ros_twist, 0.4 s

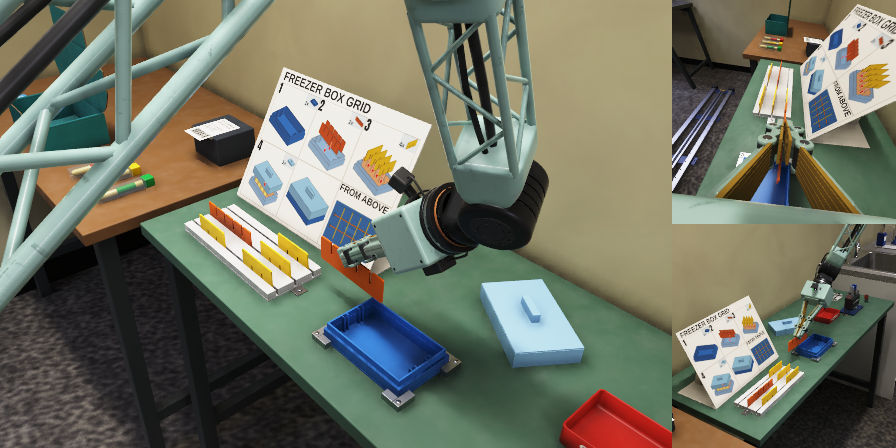R 823 346 122, 1 77 -64, 100 0 1, 2. Base. Camera 295 -253 688, 54 65 -54, 77 -64 0

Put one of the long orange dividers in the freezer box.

twist: {linear: {x: -0.010, y: -0.173, z: -0.014}, angular: {x: 0.04, y: 0.00, z: 0.01}}
gripper: {position: 0.000}
cmd_vel: {linear: {x: 0.000, y: 0.000}, angular: {z: 0.000}}
